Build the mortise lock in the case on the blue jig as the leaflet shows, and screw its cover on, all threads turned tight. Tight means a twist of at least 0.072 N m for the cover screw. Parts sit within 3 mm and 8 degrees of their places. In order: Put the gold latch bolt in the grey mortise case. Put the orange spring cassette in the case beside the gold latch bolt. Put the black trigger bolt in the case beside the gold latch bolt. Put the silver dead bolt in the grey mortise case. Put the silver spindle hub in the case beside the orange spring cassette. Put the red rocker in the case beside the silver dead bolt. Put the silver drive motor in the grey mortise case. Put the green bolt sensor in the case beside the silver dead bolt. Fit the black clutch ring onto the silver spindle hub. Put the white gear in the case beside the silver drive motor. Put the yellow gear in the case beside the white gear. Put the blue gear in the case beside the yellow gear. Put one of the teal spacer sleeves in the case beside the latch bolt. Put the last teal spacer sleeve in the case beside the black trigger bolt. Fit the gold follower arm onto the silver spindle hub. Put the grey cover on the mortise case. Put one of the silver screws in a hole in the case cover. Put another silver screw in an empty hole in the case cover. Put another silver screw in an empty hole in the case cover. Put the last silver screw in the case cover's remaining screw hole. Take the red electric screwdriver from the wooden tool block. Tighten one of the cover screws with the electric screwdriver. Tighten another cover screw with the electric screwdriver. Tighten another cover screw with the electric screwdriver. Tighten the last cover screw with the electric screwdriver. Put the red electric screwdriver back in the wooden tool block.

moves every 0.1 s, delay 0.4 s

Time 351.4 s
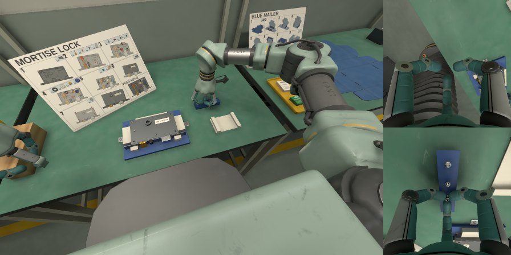C555 R511627378500600501478500402008t500489632i510506632m489506632e571553342 L395589287500600500466500594025t500521632i518490633m482490633e354541231

R501501499t500503498
hold
hold
R501494498
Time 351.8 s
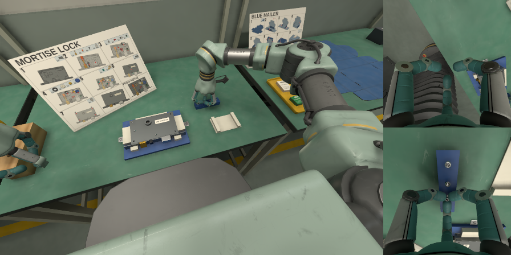C555 R511627378500600501478500402006t500489632i509505632m491505632e571553343 L395589287500600500466500594025t500521632i518490633m482490633e354541231

R500485497500499500500
R496467492500491500500
R489452483500481500500
R476454465500469500500
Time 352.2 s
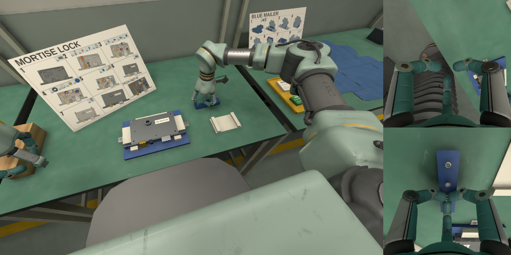C555 R511627378500600501478501402005t500490631i509505631m491505631e571553342 L395589287500600500467500594025t500521632i518490633m482490633e354541231

R463466447500460500500
R452482432500454500500
R447492426500451500500
R446497424500450500500
